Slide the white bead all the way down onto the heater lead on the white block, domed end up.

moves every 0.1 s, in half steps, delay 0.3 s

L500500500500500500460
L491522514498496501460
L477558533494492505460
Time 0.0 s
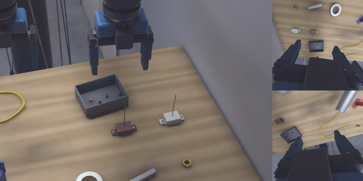C546 R445666426500600500402500481094e404631490 L503658419500600500402500481094e488622494

R499498502 L468582544494490505500
L467586546494488505460
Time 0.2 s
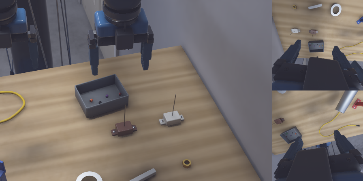C546 R445666426500600500402500481094e404631490 L503658419500600500402500480094e489622494

L469586547492488506460
L469586547492488506460
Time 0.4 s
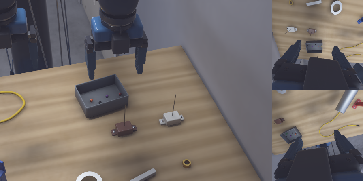C546 R445666425500600500402500481094e404631490 L500667423498600498403498477085e487628499

L467586546492488506460
L467586546492488506466
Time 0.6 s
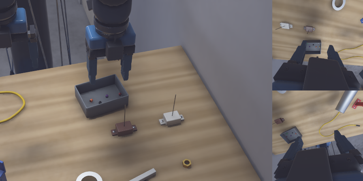C546 R445665426500600500402500481094e404631490 L496676428497600495404495472056e485636506

L467584546494488506500
L469584545494488506500
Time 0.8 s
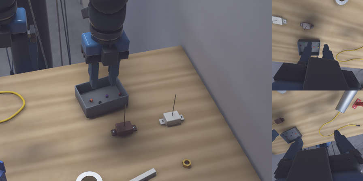C546 R445665426500600500402500481094e404631490 L493686434495600492406492468027e483643514

L477562535495492503500
L489524515
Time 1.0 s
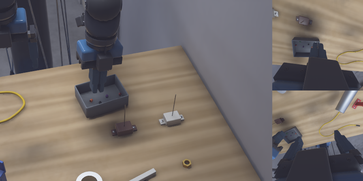C546 R445665426500600500402500481094e404631490 L489696439493599488407489464000e482648522

L498502501
L501500498499500502500
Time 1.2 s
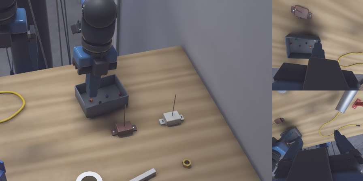C546 R445665426500600500402500481094e404631490 L486705444491599486409486460000e480652529

hold
hold
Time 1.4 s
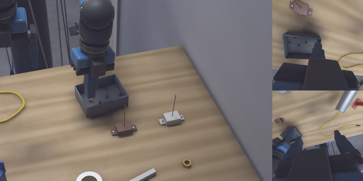C546 R445665426500600500402500481094e404631490 L485706445492599485409486460000e479653532

L499514502496500501500
L497538503490498505500
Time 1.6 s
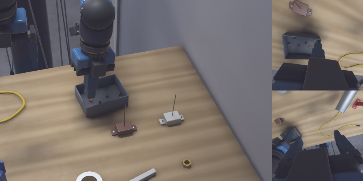C546 R445665426500600500402500481094e404631490 L485706444491598485410486460000e479653532

L496550505489498507500
L496548501492500506500
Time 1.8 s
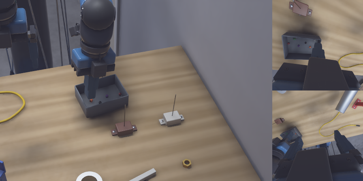C546 R445666425500600500402500481094e404631490 L485707444491598484410485460000e479653532

L498538499
L499528498
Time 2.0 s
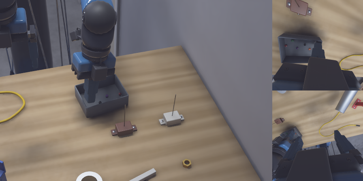C546 R445665426500600500402500481094e404631490 L485712445489597481410481460000e479654535

R500500500 L501518502506502495500
L507508512519510487500
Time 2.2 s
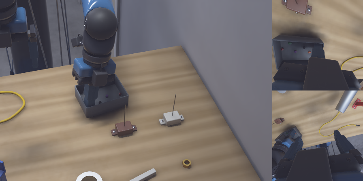C546 R445665426500600500402500481094e404631490 L484717445487597478411479460000e479655536

L509504517526516483500
L510504516526520483500
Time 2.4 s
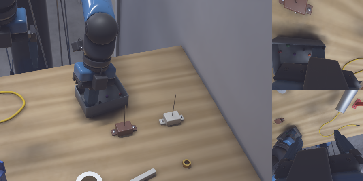C546 R445665426500600500402500481094e404631490 L484720444487597479410479461000e479654536

L510502514524524482500
L511502512522528484500
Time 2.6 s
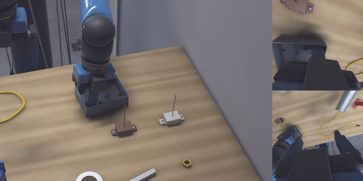C546 R445665426500600500402500481094e404631490 L485720446492599487408488464000e479653533

L510502509516532488500
L510502507511534493500
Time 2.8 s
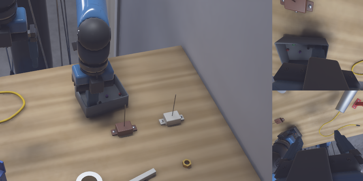C546 R445665426500600500402500481094e404631490 L486720448498600497404497471000e479652529

L511502505506536495500
L510502503502536499500
